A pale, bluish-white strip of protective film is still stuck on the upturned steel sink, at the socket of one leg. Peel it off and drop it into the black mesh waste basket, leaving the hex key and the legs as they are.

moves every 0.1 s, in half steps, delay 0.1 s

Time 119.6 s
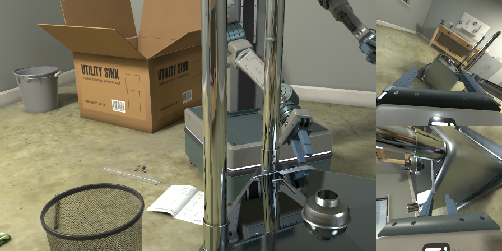C520 R576621509510553416473583549030e536557632 L665576606482510402411456512110e659531739

R496498481500508500500
R494498462500516500500
R496496449501518499500
R499496452500514500500
R500496467500508500500
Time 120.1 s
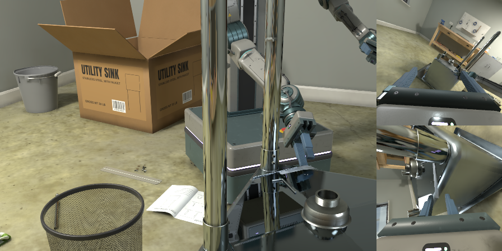C520 R575621503503553415477583551030e538557626 L665576606482510402411456512110e659531739

R499496484500504500500
hold
R500496500500502500497
R499498501500500500496
hold
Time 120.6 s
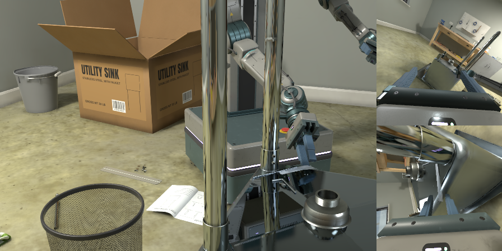C520 R575621500500553415478583552030e540556621 L665576606482510402411456512110e659531739

R499498501
R500498500499500499497
hold
R500498500500500500497
hold
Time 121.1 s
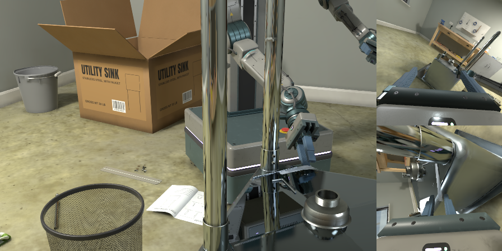C520 R575621500501553415479583551020e540556621 L665576606482510402411456512110e659531739

R499496501500500500497
hold
R499498501500500500497
hold
R500498500500500500497
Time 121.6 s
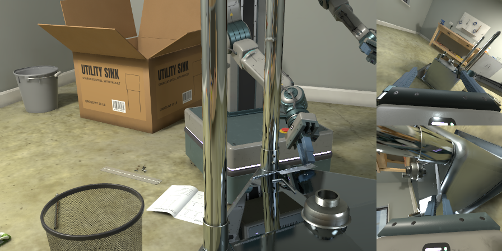C520 R575621500501553415478583552014e539556622 L665576606482510402411456512110e659531739

R500498500
R500498500500500500497
hold
R499498501499500499497
hold
